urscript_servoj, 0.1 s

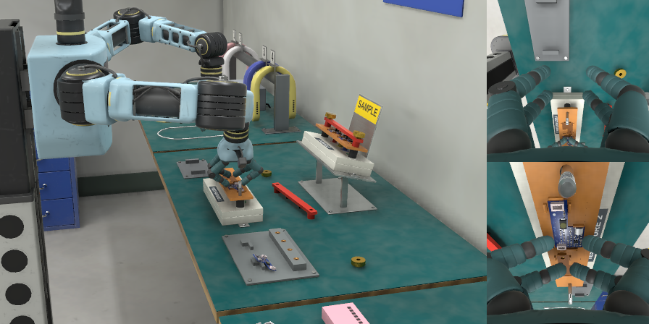R joints 91 33 -104 109 -90 63 76, 413 -24 864, 0 25 -97, -100 1 0, 27, tips 19 -21 109, 19 22 109, -19 10 108, -19 -10 108. L joints 114 62 -113 120 -81 84 55, 411 235 950, 0 0 -100, 100 0 0, 42, tips 19 29 131, 19 -29 131, -19 -29 131, -19 29 131. Torso joints 661. Base. Camera 81 -1548 1436, 22 92 -31, 97 -23 0
servoj([1.5911, 0.5723, -1.8114, 1.9095, -1.5727, 1.1023, 1.3290]) # right
rq_move(193) # right
set_thumb([0.019, -0.021, 0.109]) # right
set_index([0.019, 0.022, 0.109]) # right
set_middle([-0.019, 0.010, 0.108]) # right
set_ring([-0.019, -0.010, 0.108]) # right
servoj([1.9911, 1.0860, -1.9650, 2.0947, -1.4149, 1.4619, 0.9621]) # left
rq_move(160) # left
set_thumb([0.019, 0.029, 0.131]) # left
set_index([0.019, -0.029, 0.131]) # left
set_middle([-0.019, -0.029, 0.131]) # left
set_ring([-0.019, 0.029, 0.131]) # left
set_torso([0.661])
set_base([0.000, 0.000, 0.0000])

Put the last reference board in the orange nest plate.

servoj([1.6049, 0.5794, -1.8014, 1.9194, -1.5611, 1.1150, 1.3435]) # right
rq_move(171) # right
set_thumb([0.019, -0.026, 0.110]) # right
set_index([0.019, 0.027, 0.111]) # right
set_middle([-0.019, 0.026, 0.110]) # right
set_ring([-0.019, -0.026, 0.110]) # right
rq_move(158) # left
set_base([0.000, 0.000, 0.0001])
